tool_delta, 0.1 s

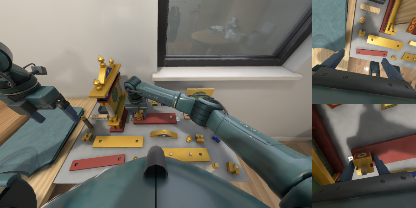R -97 473 371, 0 100 0, 100 0 0, 56. L -330 286 209, 0 100 0, 100 0 0, 110. Base. Head 0 46. Camera 517, 0 72 70, 100 0 0

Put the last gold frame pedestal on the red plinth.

R500500485 L500500500 B500500500
